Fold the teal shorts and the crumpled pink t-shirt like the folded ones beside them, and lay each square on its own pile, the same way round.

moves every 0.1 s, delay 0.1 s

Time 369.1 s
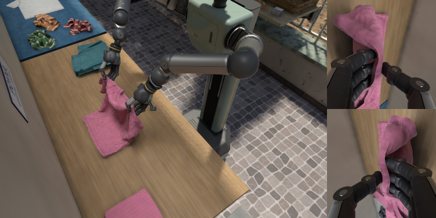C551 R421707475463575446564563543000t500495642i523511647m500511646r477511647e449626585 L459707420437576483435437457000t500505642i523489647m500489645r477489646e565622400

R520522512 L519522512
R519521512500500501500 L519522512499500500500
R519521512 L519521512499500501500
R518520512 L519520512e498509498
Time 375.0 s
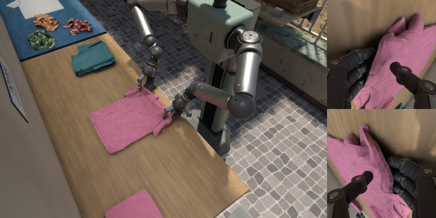C551 R464755505462574445563564543029t500475645i523520647m500522647r477520647e452670609 L502755448436575482436436457030t500525645i523480646m500478647r477481647e573666391

Rt500502500i500502500
Ri500501500r500501500 Li500499500
Rt500501500
hold
R503499501501500499500 L502500501501500499500
R505499502502500497500 L504499503502500498500
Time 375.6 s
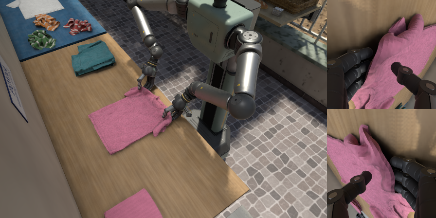C551 R464755505462574445563564543030t500475645i523523647m500523647r477523647e452669609 L502755448436575482436436457030t500525645i523477646m500477647r477477647e573666391

R506499503502500496500 L506499503502500497500
R506499505503500496500 L507499504503500496500
R507499505503500495500 L508498504504500495500
R507498505504500494500 L508498503504500494500
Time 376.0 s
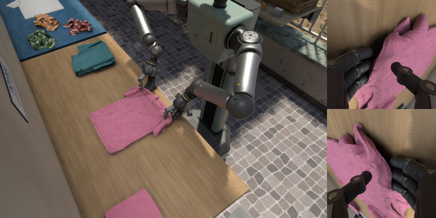C551 R466755506466578448566560545030t500475645i523523647m500523647r477523647e451667608 L504755450440578485434440455030t500525645i523477646m500477647r477477647e572666391

R506497505504500493500 L507497502504500493500
R505495505505500493500 L507496502504500493500e494490501
R505494505506500493500 L506494502504500492500e495491501
R504492504506500492500 L506491502505500492500e497486500
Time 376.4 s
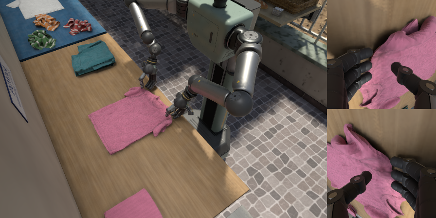C551 R468754508474584452572550549030t500475645i523523647m500523647r477523647e449663604 L507754451447584490428450452030t500525645i523477646m500477647r477477647e570662391

R503489504506500492500 L506489501505499492500e498484500
R503487504506500492500 L505487500505500491500e500484498
R502486503505500492500 L503486500506500491500e502484498
R500486502506500492500 L502485498506500492500e504483498
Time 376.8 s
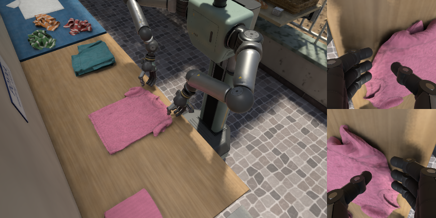C551 R470750510484590460577537552030t500475645i523523647m500523647r477523647e447656601 L509750452458591497423463448030t500525645i523477646m500477647r477477647e569656391

R498484501506500492500 L501484497505500492500e505485499
R497483501505500492500 L500483496505500492500e504486500
R495482501505500492500 L499482495505500492500
R494481502505500492500 L498481494505500493500
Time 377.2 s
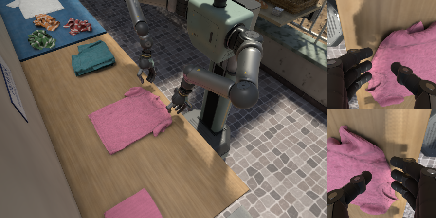C551 R469743511496595468581521555030t500475645i523523647m500523647r477523647e447648600 L510742450471596506419479445030t500525645i523477646m500477647r477477647e572648391

R493480500505500493500 L499481494505500493500
R494481500505500494500 L498481494504500493500
R494482499504500494500 L498482493503500494500
R493483500503500495500 L497482493503500495500
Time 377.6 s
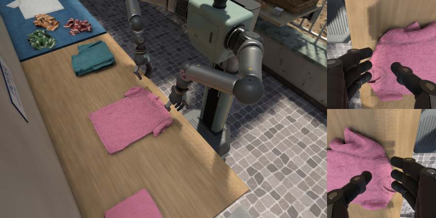C551 R466734511506597476583509556030t500475645i523523647m500523647r477523647e448644599 L509734447481597512418491444030t500525645i523477646m500477647r477477647e574643391

R493484500503500496500 L497485494503500495500
R494486500503500496500 L497487495503500496500
R496490499502500497500 L498490496502500497500
hold
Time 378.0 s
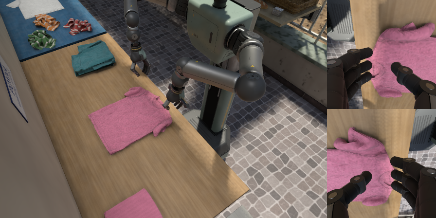C551 R463728511512597479583501556030t500475645i523523647m500523647r477523647e448641598 L508729445487598517417499444030t500525645i523477646m500477647r477477647e574641391

hold
hold
hold
B500499500
B503493506
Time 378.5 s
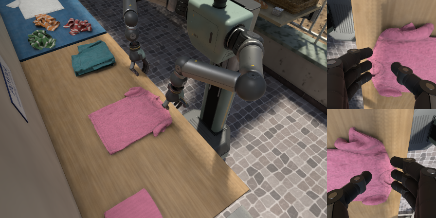C551 R462728511513597480583500556030t500475645i523523647m500523647r477523647e448641597 L507727445489598517417500444030t500525645i523477646m500477647r477477647e574640391

B508481516
B514468526
B518457535
B522449542
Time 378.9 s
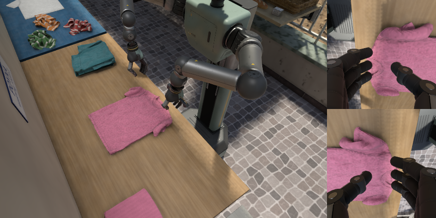C551 R458727510514597481580500559030t500475645i523523647m500523647r477523647e438641596 L506728445487598517420500440030t500525645i523477646m500477647r477477647e573640396

B524445545
B524446544
B523450542
B520457537
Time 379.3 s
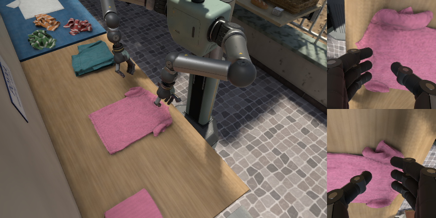C551 R439728508517597483572500569030t500475645i523523647m500523647r477523647e410641590 L495728451486598515428500430030t500525645i523477646m500477647r477477647e570640410

B515466529
B509478519
B503491508
hold
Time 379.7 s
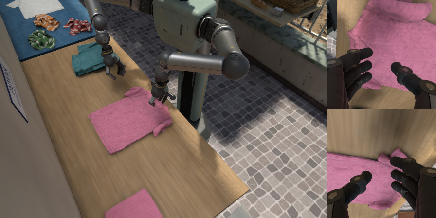C551 R427728505519597484565500576030t500475645i523523647m500523647r477523647e391641584 L488728452485598514435500424030t500525645i523477646m500477647r477477647e567640418

hold
hold
hold
hold
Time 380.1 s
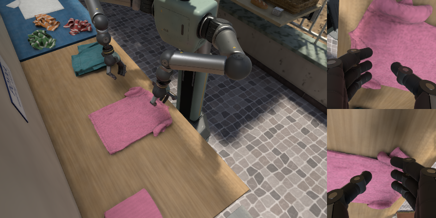C551 R429727504518597484565500576030t500475645i523523647m500523647r477523647e391641584 L490727452484598514435500424030t500525645i523477646m500477647r477477647e567640418

hold
hold
hold
hold
